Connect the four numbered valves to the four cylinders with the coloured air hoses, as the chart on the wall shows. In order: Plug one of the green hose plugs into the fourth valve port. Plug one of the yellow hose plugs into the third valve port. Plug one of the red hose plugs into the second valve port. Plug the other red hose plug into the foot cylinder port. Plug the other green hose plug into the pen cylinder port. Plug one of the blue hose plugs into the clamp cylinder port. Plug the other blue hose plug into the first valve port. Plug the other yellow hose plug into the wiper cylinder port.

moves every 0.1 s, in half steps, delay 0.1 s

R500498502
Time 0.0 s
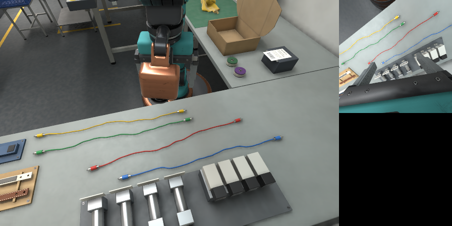C553 R498579336500600500600500492110

R499498510498498500500
R494498523494498500500
R489498539486494501500
R486500551476488502500
R484500555466484500500
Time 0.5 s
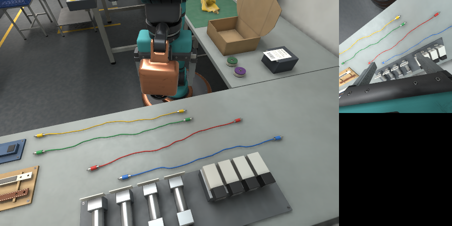C553 R497579338500600497600500494110

R485498555460480500500
R485498550456480499500
R486498546456478498500
R489496546456478497500
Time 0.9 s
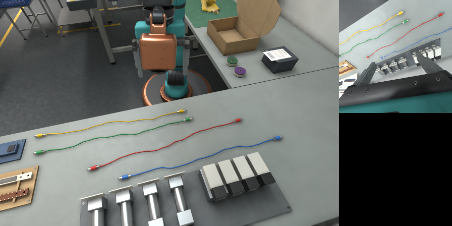C553 R495579347501597477600500504110

R487494545456480496500
R490494549454480494500
R488494551455480493500
R488494557457480492500
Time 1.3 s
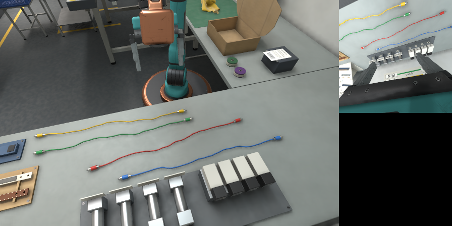C553 R493579354508588454599500517110

R485494562459480489500
R486494562467484491500
R487496557477488493500
R492496541488494497500
